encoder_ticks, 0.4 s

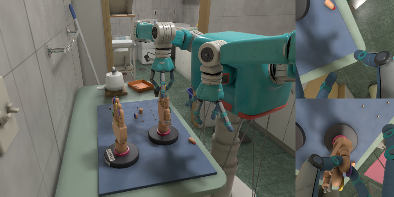R joints 103 27 -69 93 102 -95 -66, 397 8 217, 2 1 -100, -90 44 -1, 12, tips 0 -13 122, 75 0 122, 0 12 122, -76 0 121. L joints 105 74 -88 130 -72 78 -99, 348 228 180, 0 0 -100, -99 -12 0, 42, tips 0 28 123, 96 0 108, 0 -27 123, -93 0 112. Torso joints 390. Base. Camera 767 699 526, -37 -83 -41, -91 41 -1
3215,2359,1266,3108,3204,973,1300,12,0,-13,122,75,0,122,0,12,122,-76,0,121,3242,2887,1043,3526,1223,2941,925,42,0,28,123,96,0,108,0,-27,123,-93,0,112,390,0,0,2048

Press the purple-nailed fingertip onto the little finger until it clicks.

3212,2357,1264,3106,3202,972,1300,0,0,5,111,75,0,122,0,-13,105,-76,0,121,3243,2886,1044,3525,1224,2941,925,42,0,28,123,96,0,109,0,-27,123,-96,0,108,390,0,0,2048
